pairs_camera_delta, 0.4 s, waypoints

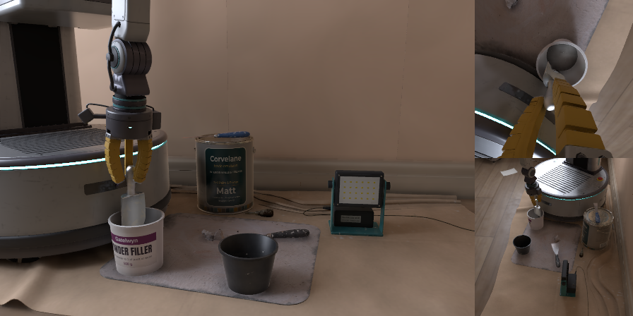R -225 42 794, -10 94 32, 26 33 -91, 21. Camera 402, -1 -98 -21

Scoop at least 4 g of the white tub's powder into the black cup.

position x=+0 y=+39 z=+9 rotation rx=+0.3 ry=-0.1 rz=+0.4 grip=-19
